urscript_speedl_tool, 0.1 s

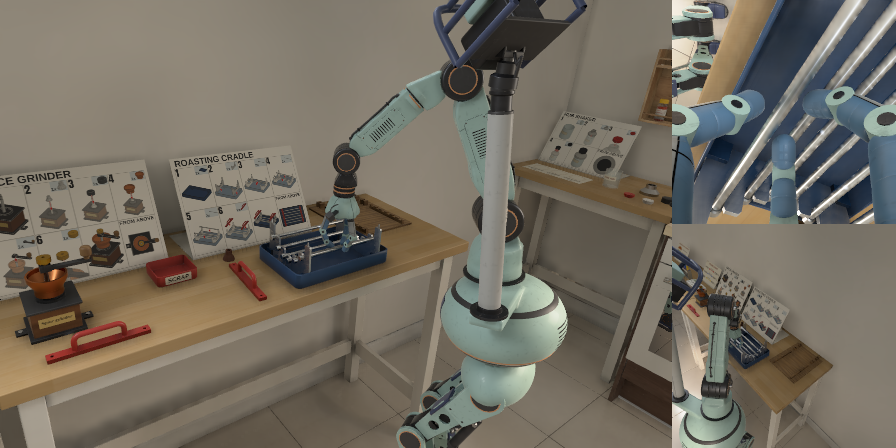R 50 608 1285, 0 100 0, -60 0 80, 31, tips 0 -24 147, 20 12 147, -20 12 146. Base. Camera 1604, 3 39 92, 100 -6 0

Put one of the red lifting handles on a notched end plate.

speedl(in_tool([0.059, 0.014, -0.079, 0.01, 0.00, -0.43]), a=5)
rq_move(201)
set_thumb([0.000, 0.000, 0.000])
set_index([0.000, 0.000, 0.000])
set_middle([0.000, 0.000, 0.000])
set_base([0.000, 0.000, 0.00])
